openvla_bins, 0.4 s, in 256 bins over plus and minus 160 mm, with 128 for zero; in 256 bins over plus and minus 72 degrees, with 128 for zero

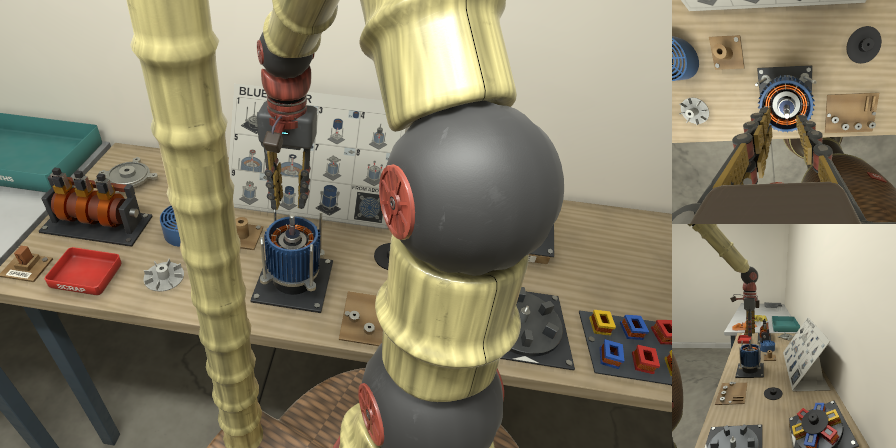R -87 -53 928, -4 75 66, 99 14 -9, 35. Base. Camera 1614, 4 -75 -66

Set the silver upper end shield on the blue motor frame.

127 128 128 128 128 128 67 115 158 128
